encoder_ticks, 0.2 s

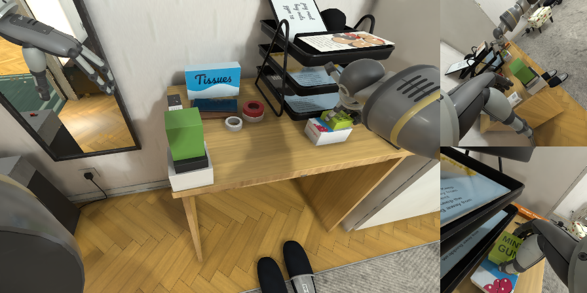R joints 122 4 -84 51 -138 70 -80, 925 11 812, 20 28 -94, 77 -63 -3, 55, tips 13 5 105, 18 73 105, 3 73 106, -11 73 102, -23 70 92. L joints 19 64 68 123 108 -106 -19, 473 416 981, -2 2 -100, -75 67 3, 81, tips 13 11 103, 18 -89 104, 3 -90 105, -10 -90 102, -24 -88 86. Torso joints 78. Camera 352 44 1157, 59 38 -71, 55 -84 0
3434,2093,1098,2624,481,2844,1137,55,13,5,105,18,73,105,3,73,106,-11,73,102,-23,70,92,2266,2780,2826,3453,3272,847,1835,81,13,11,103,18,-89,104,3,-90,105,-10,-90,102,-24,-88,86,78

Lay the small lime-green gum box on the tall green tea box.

3441,2095,1100,2629,486,2852,1135,40,12,17,105,18,67,105,3,69,105,-10,73,102,-23,70,92,2266,2780,2826,3453,3272,847,1835,80,13,11,103,18,-89,104,3,-90,105,-10,-89,102,-24,-88,86,78
